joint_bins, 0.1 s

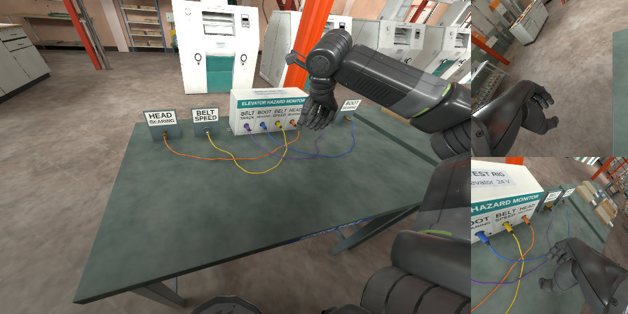R joints 141 67 -113 99 79 -109 101, 468 -453 151, 0 15 -99, 21 -97 -15, 45, tips 15 17 125, 21 77 125, 4 77 125, -12 77 122, -27 79 109. L joints 142 58 -103 115 83 -98 84, 469 291 199, 1 -3 -100, -84 -55 1, 26, tips 15 -26 124, 21 -68 125, 4 -67 125, -12 -68 121, -28 -70 109. Torso joints 186. Base. Head -24 34. Camera 152 -37 414, 65 -34 -68, -41 -91 6

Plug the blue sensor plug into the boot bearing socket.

128 129 128 129 127 127 128 120 128 128 128 128 128 128 128 128 128 128 128 128 128 128 128 128 128 128 128 128 128 128 70 128 128 128 128 128 128 128 128 128 128 128 128 128 128 128 128 128 128 128 128 128
